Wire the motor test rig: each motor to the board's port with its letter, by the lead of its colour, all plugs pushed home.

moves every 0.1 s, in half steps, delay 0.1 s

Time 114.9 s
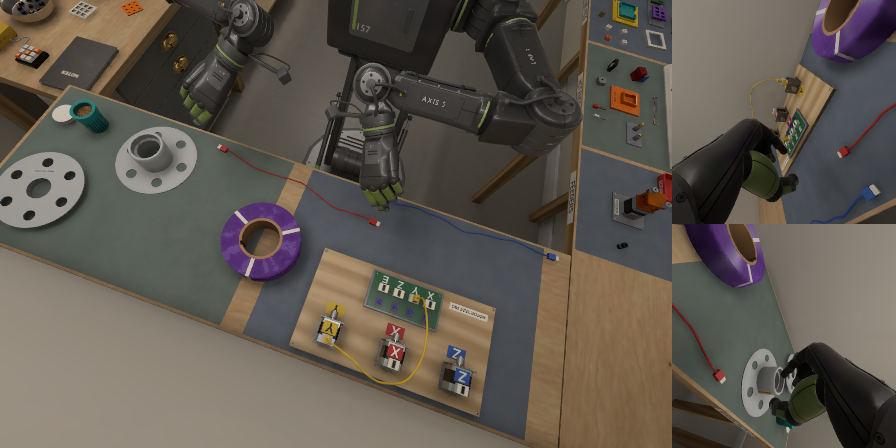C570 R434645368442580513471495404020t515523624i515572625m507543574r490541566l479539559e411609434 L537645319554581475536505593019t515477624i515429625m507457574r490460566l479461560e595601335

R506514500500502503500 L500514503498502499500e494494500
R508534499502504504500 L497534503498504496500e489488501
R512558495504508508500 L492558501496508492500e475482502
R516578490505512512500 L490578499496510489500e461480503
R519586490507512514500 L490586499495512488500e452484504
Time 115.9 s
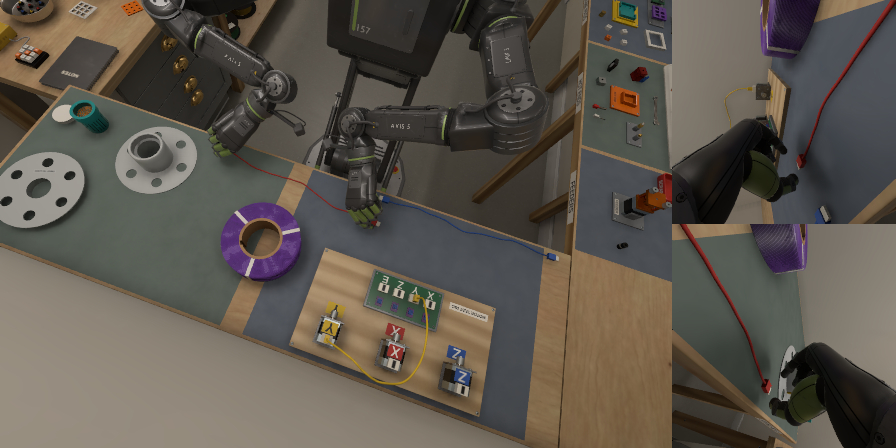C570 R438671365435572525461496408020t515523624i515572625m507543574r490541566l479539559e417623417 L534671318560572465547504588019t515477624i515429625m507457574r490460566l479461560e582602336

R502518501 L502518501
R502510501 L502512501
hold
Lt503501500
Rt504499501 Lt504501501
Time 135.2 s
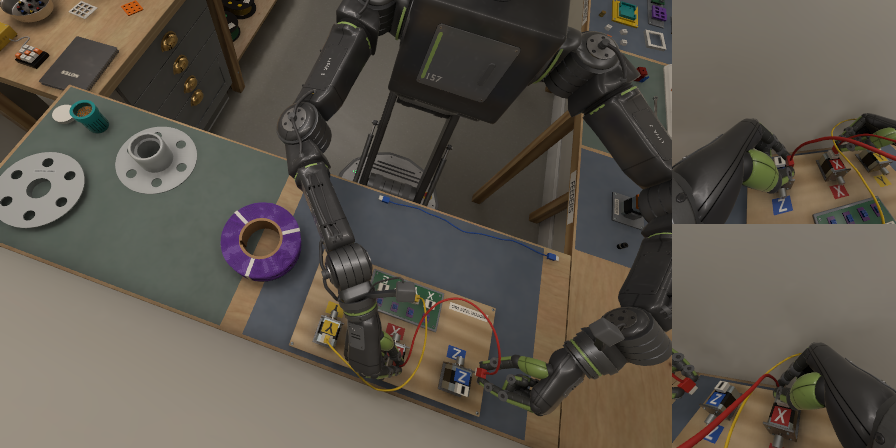C570 R539653237566570471464495407000t515539625i516552626m506544564r490541558l479541552e492629347 L576646235432571518525499597002t514465624i516440627m507455563r490458556l478459551e665616308

Rr499501499
Ri503483493r499501499
R497508503r500502499
hold
R496514505
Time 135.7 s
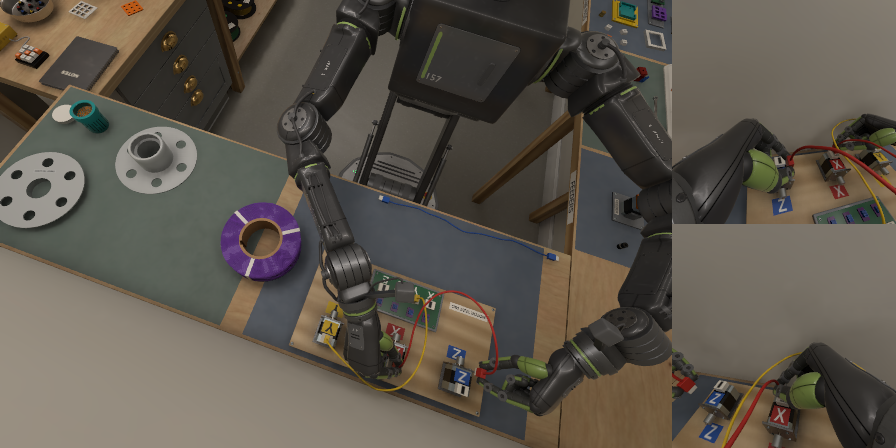C570 R539654237566570471464495407000t517542625i517554626m506545563r490542556l478542551e492629347 L576646234432571518525499597002t514465624i516440627m507455563r490458556l478459551e665616308

R496518505
R496522502
R498526499t500516494
R500526503
R501526508
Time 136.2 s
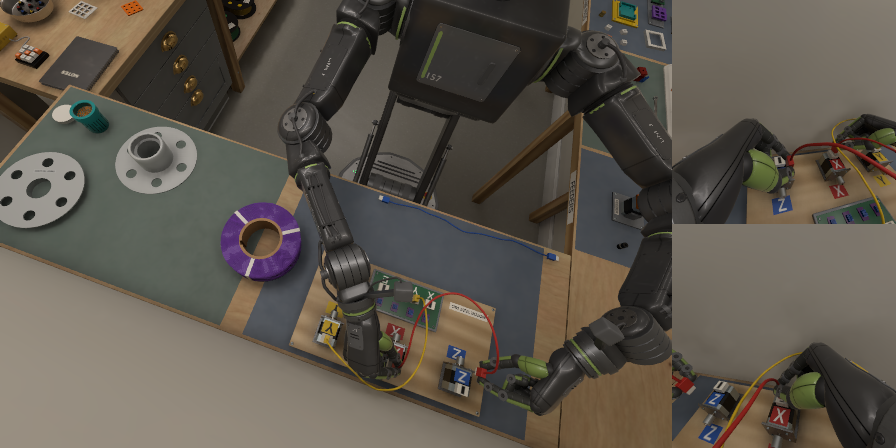C570 R539654237566569471464494407000t517542625i517554626m506545563r490543556l478542551e493630346 L576646235432571518525499597002t514465624i516440627m507455563r490458556l478459551e665616308

R496526507
R492526506
R496526505
R502526501
R500528506
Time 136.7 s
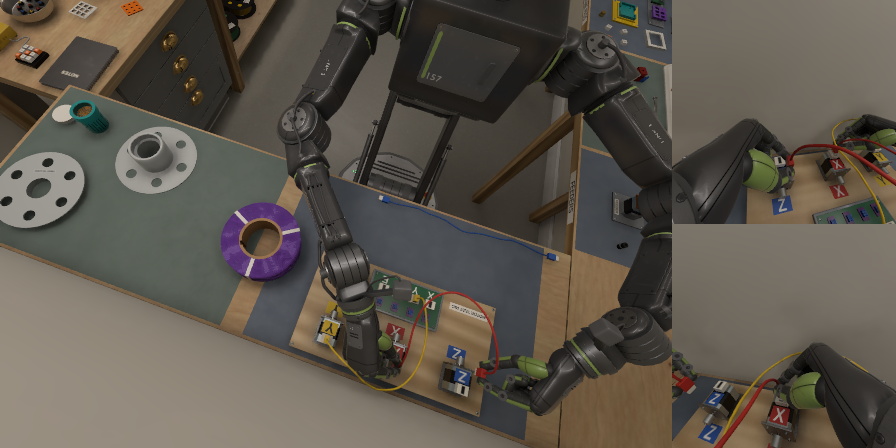C570 R539654237566569470464494407000t517542625i517554626m506545563r490543556l478542551e492630347 L576646235432571518525499597002t514465624i516440627m507455563r490458556l478459551e664616308

R496526507
R493528505
R494528500
Lt503489497
R497526503
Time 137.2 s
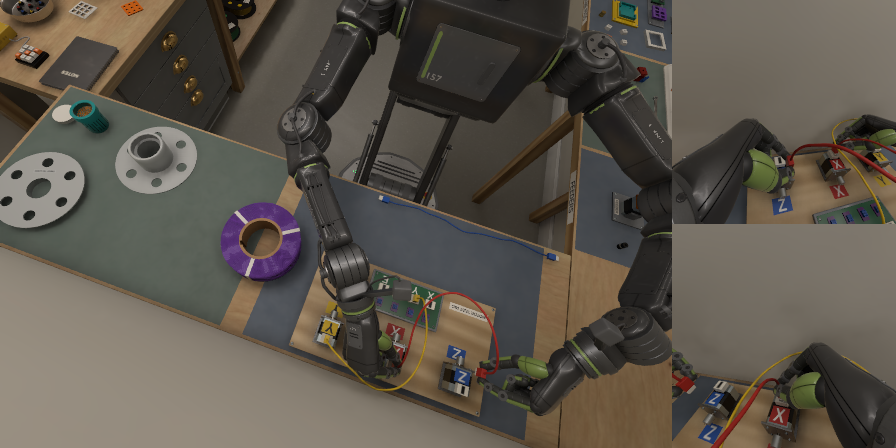C570 R539654237566569470464494407000t517543625i517554626m506545563r490543556l478542551e492630347 L576646235432571518525499597002t514465624i516440627m507455563r490458556l478459551e664616308

R499526504
hold
hold
hold
hold
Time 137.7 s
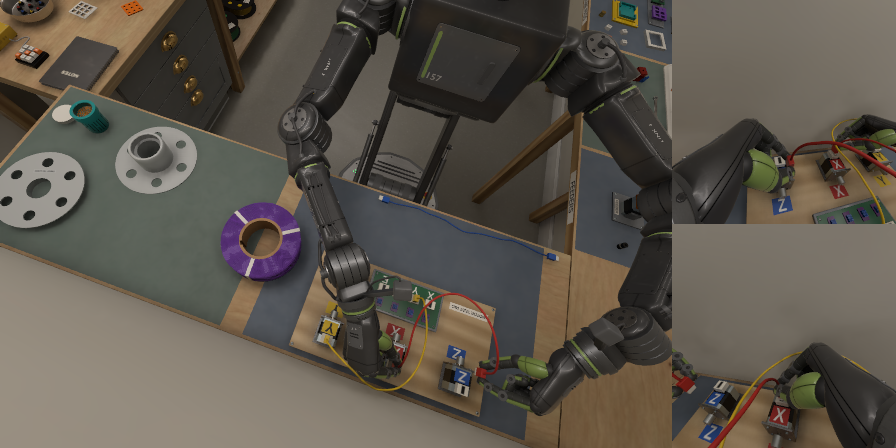C570 R539654237566569470464494407000t517543625i517554626m506545563r490543556l478542551e492630347 L576646235432571518525499597002t514465624i516440627m507455563r490458556l478459551e664616307

hold
hold
hold
hold
R497516503
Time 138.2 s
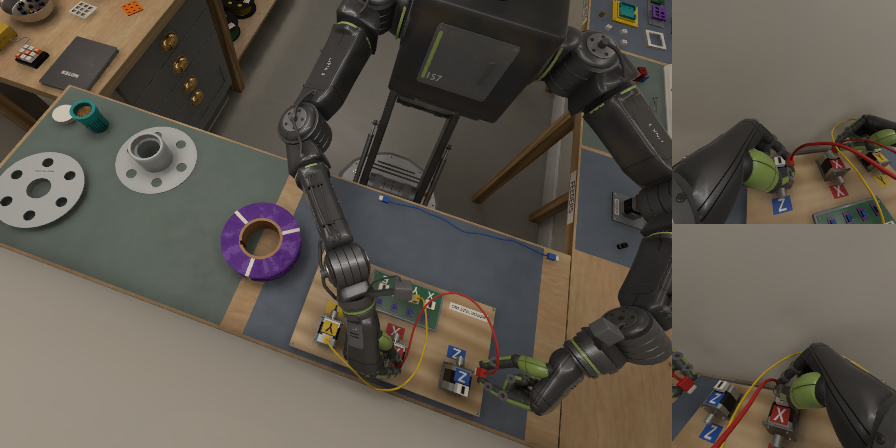C570 R539654237566569470464494407000t517543625i517554626m506545563r490543556l478542551e492630347 L576646235432571518525499597002t514465624i516440627m507455563r490458556l478459551e664616307

R497508503
R499506504
R499508507
R498514506
R499520504
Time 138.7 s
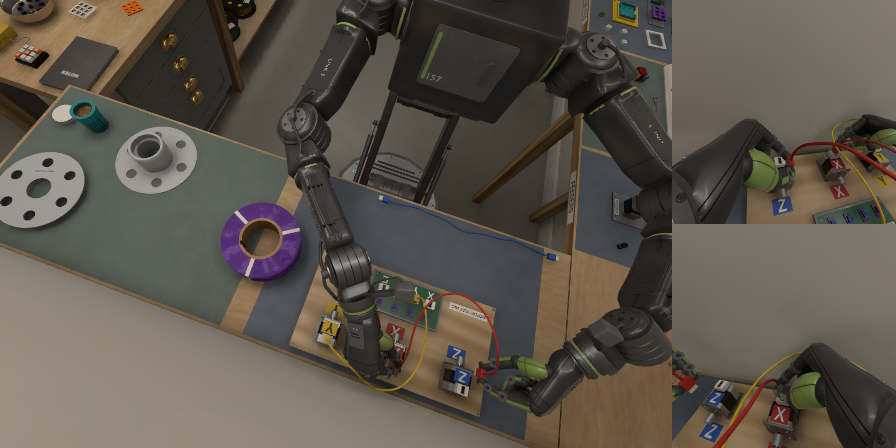C570 R539654237566569471464495407000t516543624i517554626m506545563r490543556l478542551e492630347 L576646234432571518525499597002t514465624i516440627m507455563r490458556l478459551e664616308

R499526502
R500530500
R500530506
R501530508
R496530507
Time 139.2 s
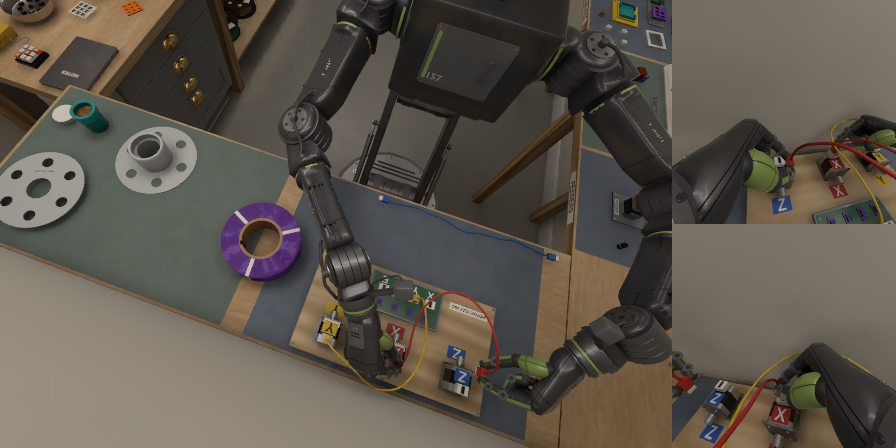C570 R539654237566569470464494407000t517543624i517554626m506545563r490543556l478542551e492631347 L576646235432571518525499597002t514465624i516440627m507455563r490458556l478459551e664616308

R492530506
R496530505
R502532504
R499532507 Lt501489497
R495532509
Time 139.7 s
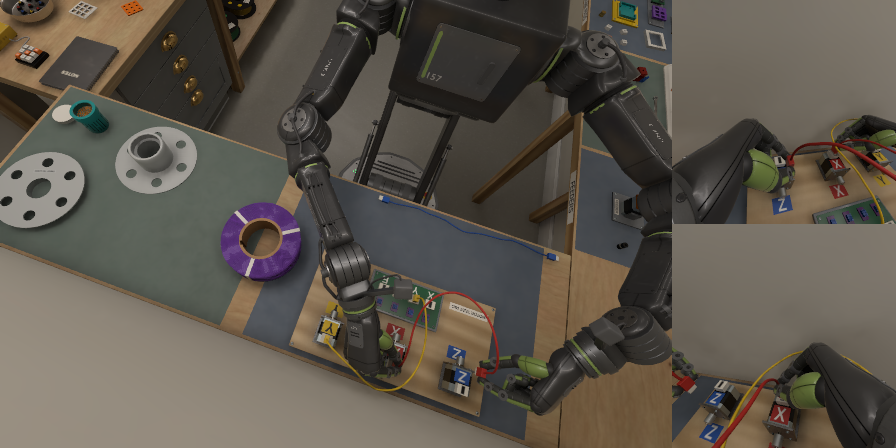C570 R539654237566568470464494407000t517543624i517554626m506545563r490543556l478542551e492631347 L576646235432571518525499597002t514465624i516440627m507455563r490458556l478459551e664616308

R493532505
R494532500
R496532502
R499532504
hold
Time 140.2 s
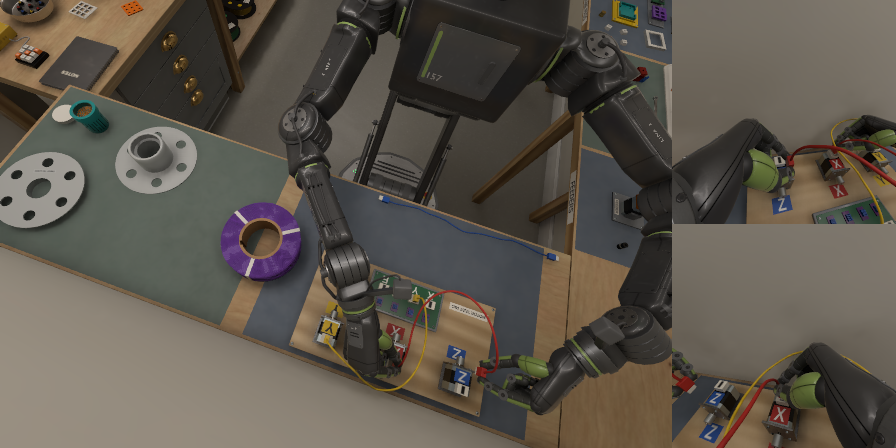C570 R539654237566568470464494407000t517543624i517554626m506545563r490543556l478542551e492631347 L576646235432571518525499597002t513465625i516440627m507455563r490458556l478459551e664616308

hold
hold
R498518506
R498508506
R498506506
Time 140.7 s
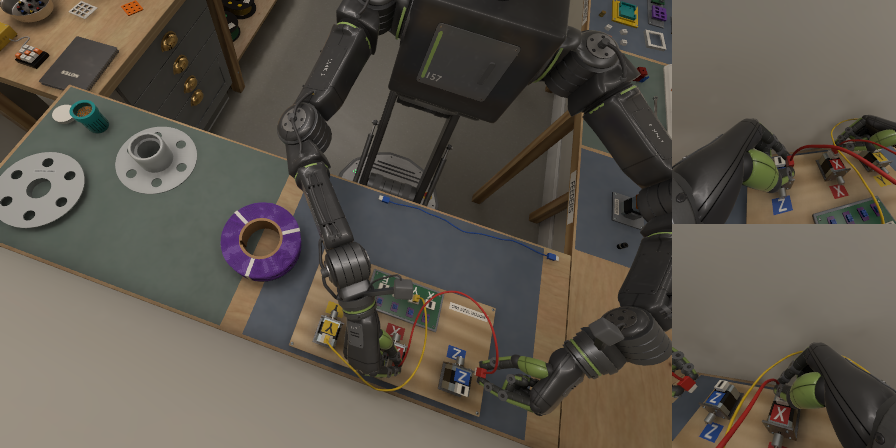C570 R539654237566569470464494407000t517543624i517554626m506545563r490543556l478542551e492631347 L576646235432571518525499597002t513465625i516440627m507455563r490458556l478459551e664616307

R496508507e496496502
R498514509
R498520506
R497526503
R499530502
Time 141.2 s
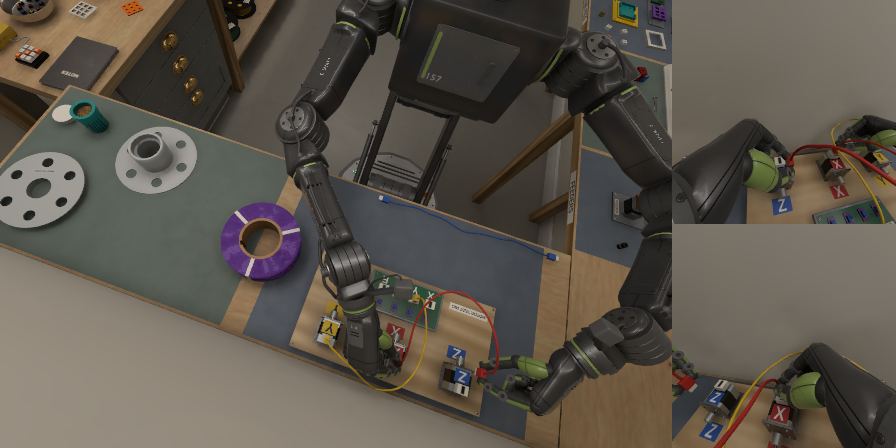C570 R539654238566569470464494407000t516543624i517554626m506545563r490543556l478542551e491630347 L576646235432571518525499597002t513465625i516440627m507455563r490458556l478459551e665616308

R500530506
R501528508
R496528507
R492526506
R496526505
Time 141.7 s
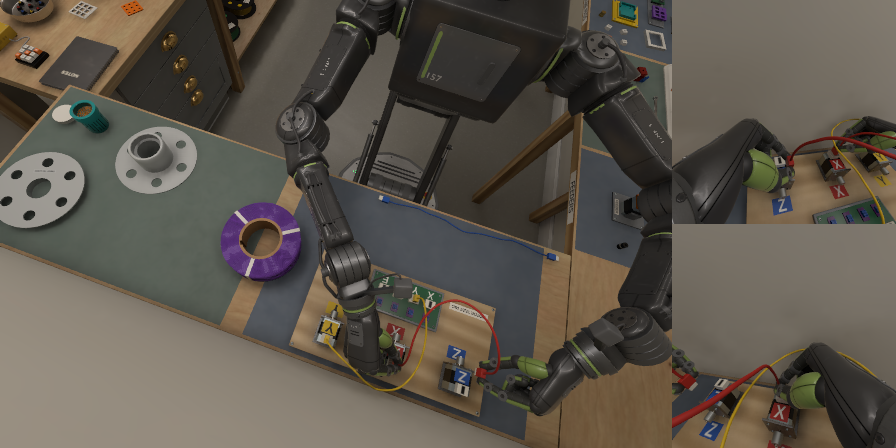C570 R539655238566569470464494407000t516543624i517553626m506545563r490543556l478542551e491631348 L576646234432571518525499597002t513465625i516440627m507455563r490458556l478459551e664616308

R500526503
R500526506
R496526507
R495526503
R494526500
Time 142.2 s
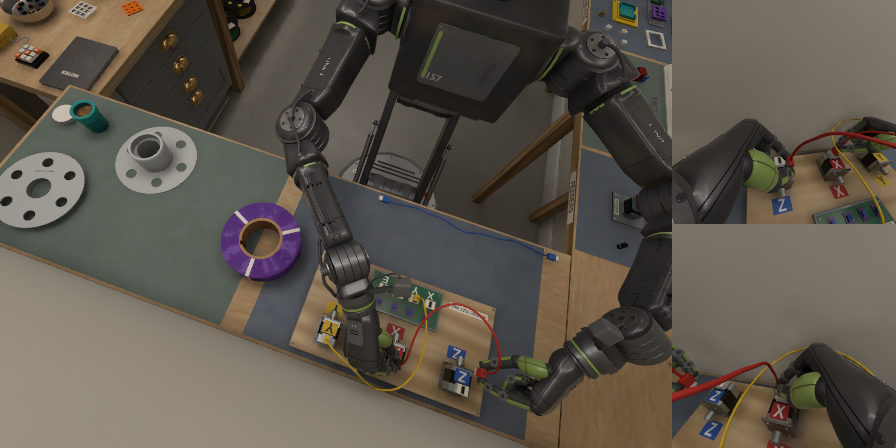C570 R539655238566569470464494407000t516543624i517553626m506545563r490543556l478542551e491631348 L576646234432571518525499597002t513465625i516440627m507455563r490458556l478459551e664616308

R496526502
R497526503
hold
hold
hold
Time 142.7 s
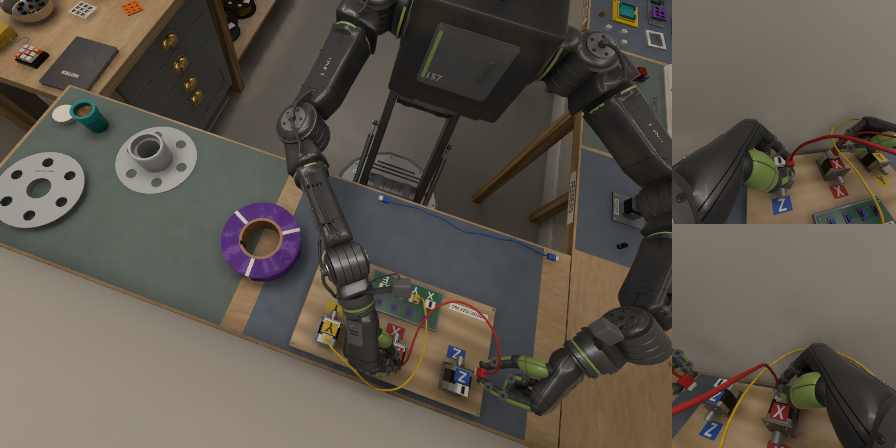C570 R539655238566569470464494407000t516543624i517553626m506545563r490543556l478542551e492631348 L576646235432571518525499597002t513465625i516440627m507455563r490458556l478459551e664616308

hold
hold
R497516503
R497508503
R499506502
R498508499
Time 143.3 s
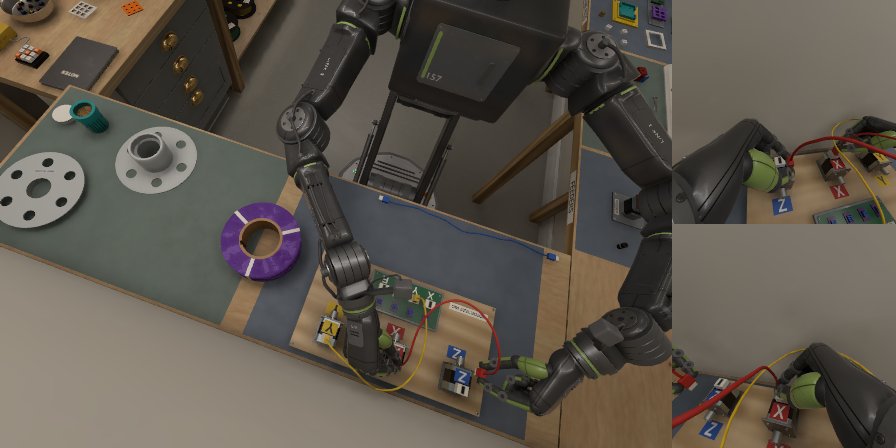C570 R539655238566569471464495407000t516543624i517553626m506545563r490543556l478542551e492630347 L576646234432571518525499597002t513465625i516440627m507455563r490458556l478459551e664616308

R498514499
R499520502
R498524499
R500528497
R502530501
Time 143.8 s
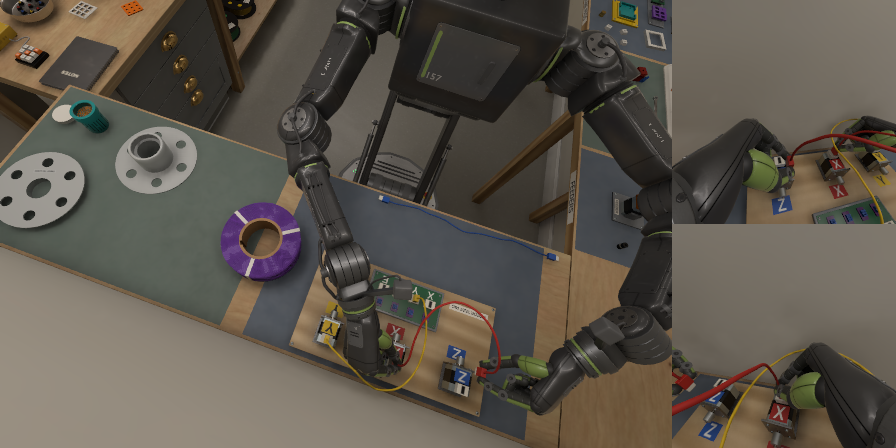C570 R539655237566569471464494407000t516543625i517552626m506545563r490543556l478542551e492631347 L576646235432572518525499597002t513465625i516440627m507455563r490458556l478459551e664616308

R502530504
R499530504
R495530503
R499530502
R503532500
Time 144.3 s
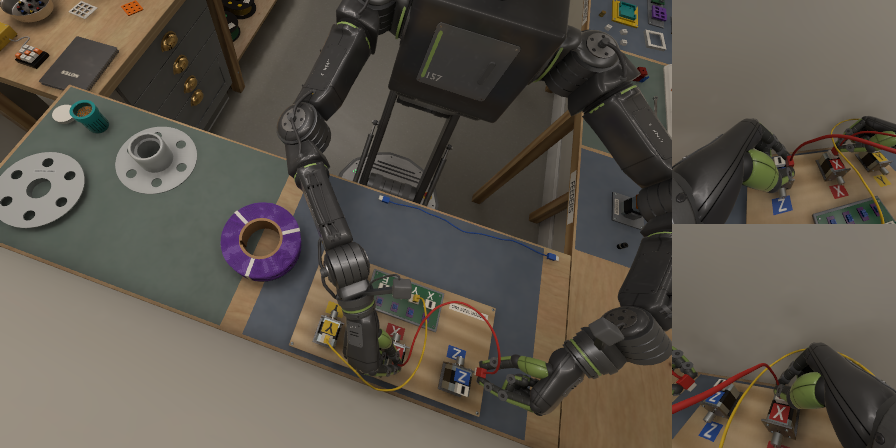C570 R539655238566569470464494407000t516543625i517552626m506545563r490543556l478542551e492631347 L576646235432571518525499597002t513465625i516440627m507455563r490458556l478459551e664616307

R500532503 Lt503489497
R498532506
R496532502
R494532498
R497532500
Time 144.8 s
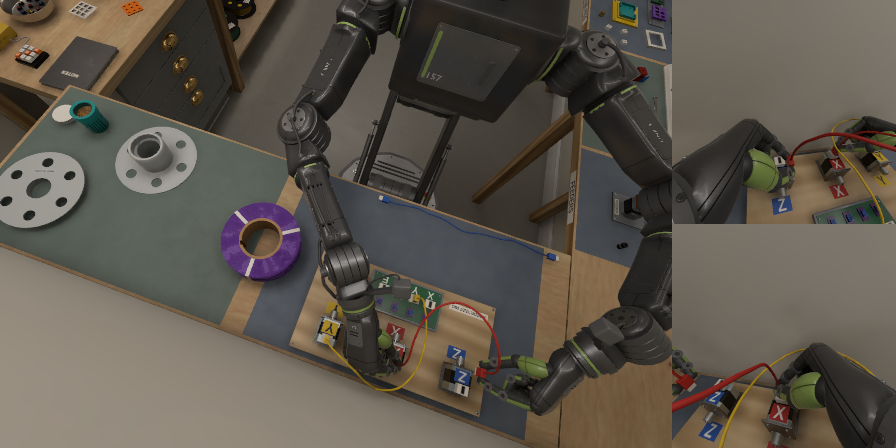C570 R539655238566568470464494407000t516543625i517552626m506545563r490543556l478542551e492631347 L576646235432571518525499597003t514465625i516440627m507455563r490458556l478459551e664616307

R500532500
hold
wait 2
R499528502i502485494
R499522502503500503500t500508496i501492496m500500502r499499502l500499501
R499514502502500501500t499495499i499504499m500499507r500499503l501499503
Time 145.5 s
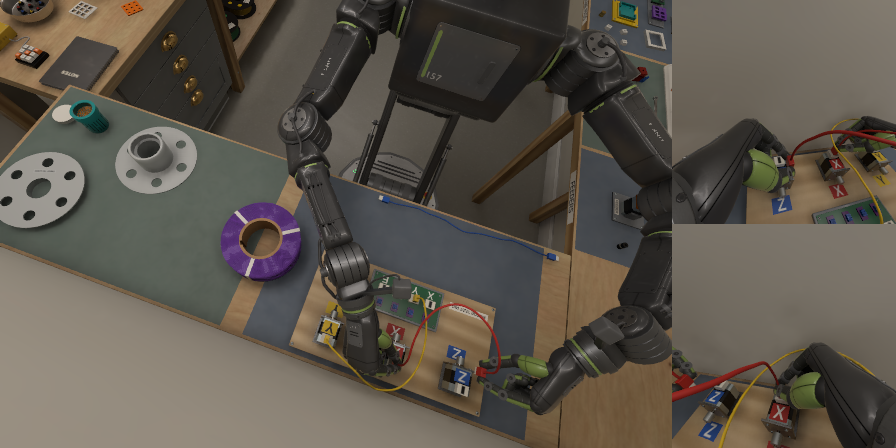C570 R539655238566569470464494407000t517543625i518552626m506545563r490543556l478542551e492631347 L576646235432571518525499597003t514465625i516440627m507455563r490458556l478459551e664616307

R497504503t498487500i497513500m500499509r500498508l501498507
R494492508500500500500t499485500i498514500m500499508r500499505l500499504e489494504
R485480511t498488500i497515501m500500502e481488507
R477460517t500496500i499506500m500500502r500500502l500500502
R471456522i499500500
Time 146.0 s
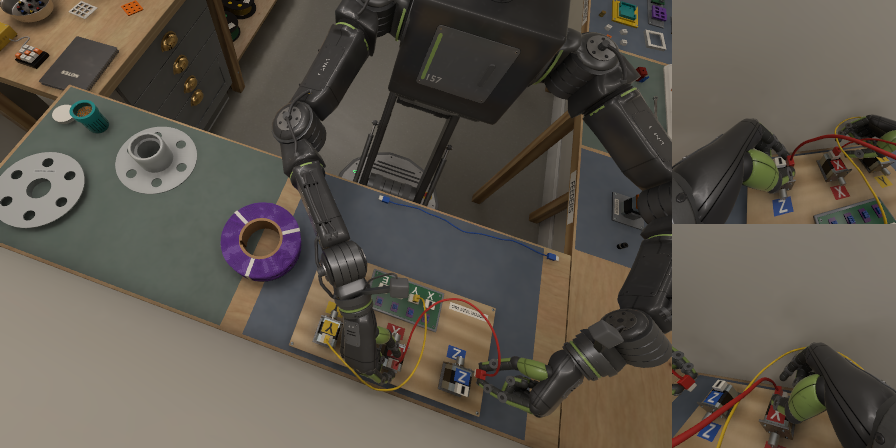C570 R538654238566569470464494407012t515528624i515566625m506543573r490541563l478540556e490630348 L576647234432571518525499597003t514465625i516440627m507455563r490458556l478459551e665616308

R473464519i500498500r500500502
R483478514t500501500l500500501
R491488508r500499501
Rr500499501
R500496503l501500501
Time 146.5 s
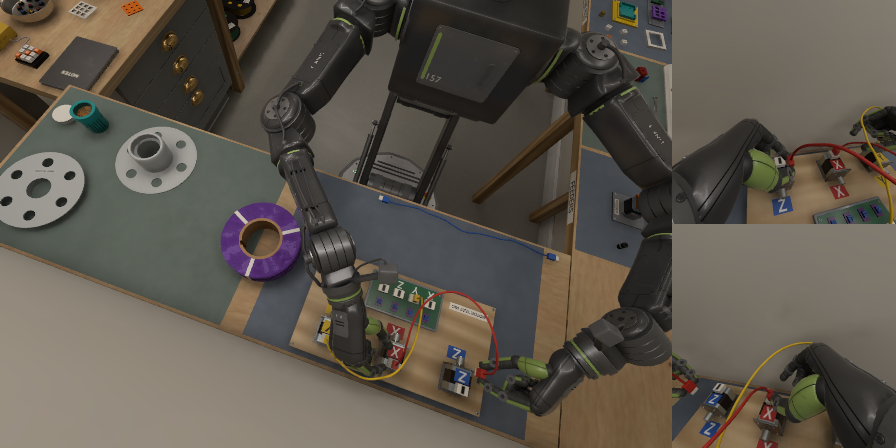C570 R532647241566569470464494407012t515528624i515566625m506543574r490541565l478539559e484628351 L576646234432571518525499597003t514465625i516440627m507455563r490458556l478459551e665616308

hold
hold
hold
hold
hold
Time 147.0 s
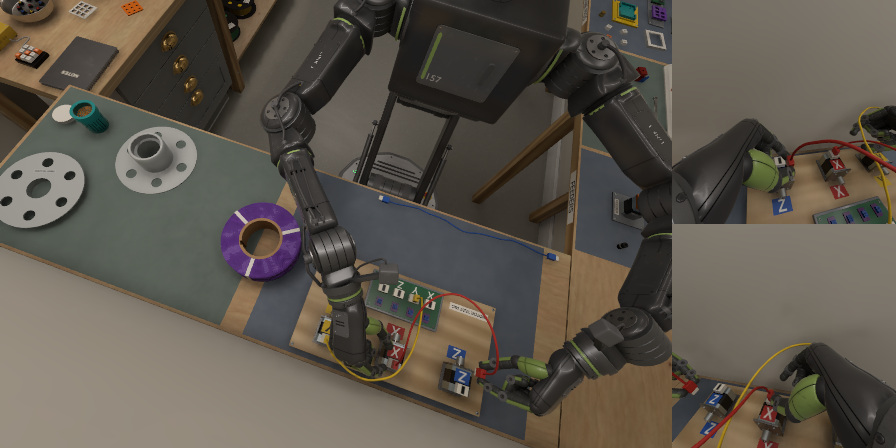C570 R532647241566569470464494407012t515528624i515566625m506543574r490540566l479539560e484628351 L576646234432571518525499597003t514465625i516440627m507455563r490458556l478459551e665616308

hold
Lt501489497
hold
R498498509t500499500i500501500
R495498522
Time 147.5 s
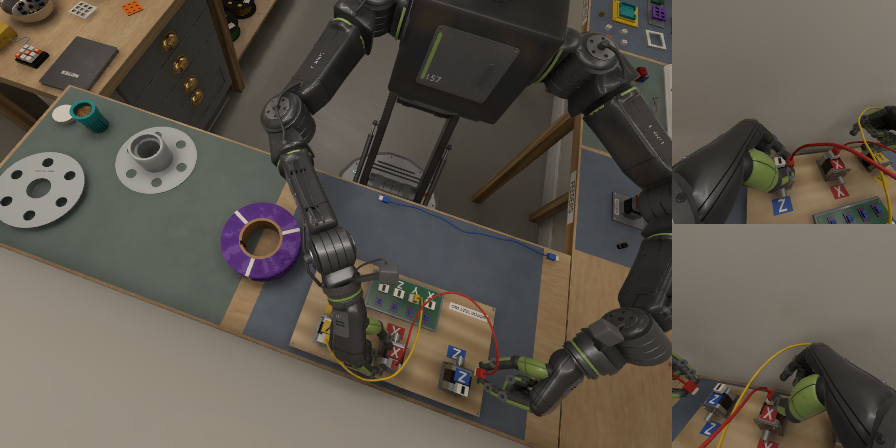C570 R532647241566569470464494407012t515528624i515566625m506543574r490540566l479539560e484628351 L576646234432571518525499597002t514465625i516440627m507455563r490458556l478459551e665616308

R491500542 L497498510
R485502566502500501500 L494500529
R488504582503500503500 L490504552
R496504588 L484508581
R506508589503498500500e455510553 L482512598499498502500
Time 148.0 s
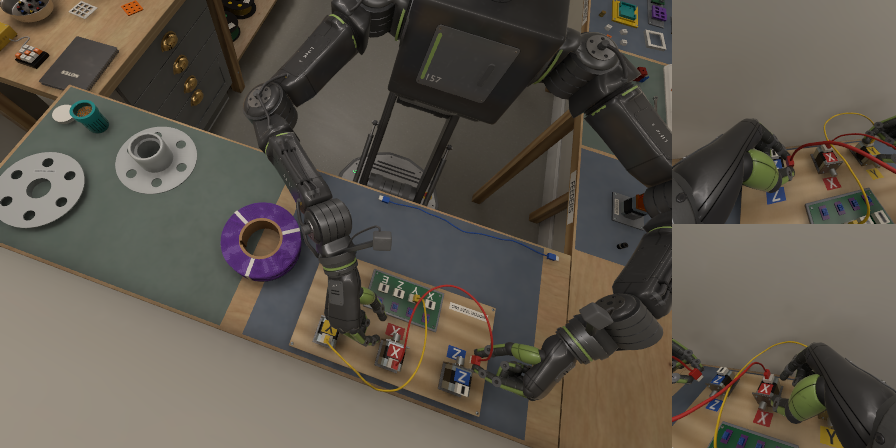C570 R530648256565570471464494407014t515527624i515567625m506543574r490540566l479539560e474630360 L575647242433572518525499597002t513465625i516440627m507455563r490458556l478459551e668616309

R513512590e459512554 L481516602t502488496i501512496
R517514588e467516551 L480522588i501511497r500499500
R521518586e473520548 L484534562t502489497
R522520582e478520544 L489540535
R525524579e482522543 L492546519
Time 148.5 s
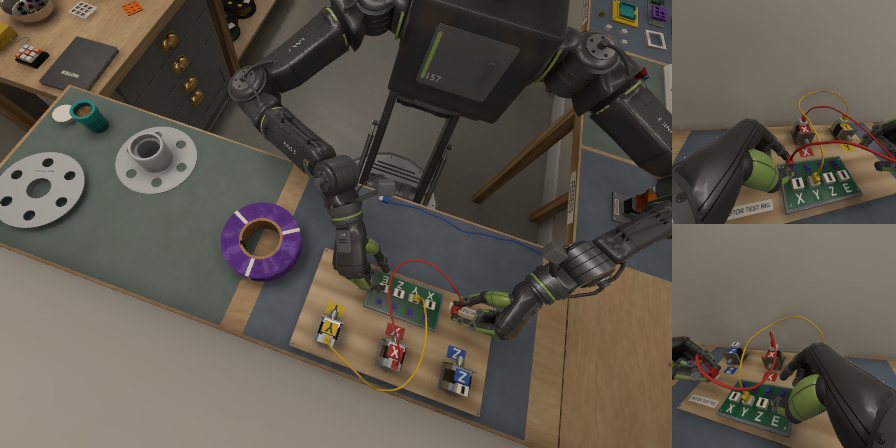C570 R534652279565570471464495407014t515527624i515567625m506543574r490540566l479539560e464635374 L571654263432571517524500597002t514465624i515440627m507455563r490457556l478459551e677616315

R526522572e489522538 L494542510
R519520555500500500500e494520529 L496532507
R513512534e496510517 L497518503
R507504516 L497508503
L499500502
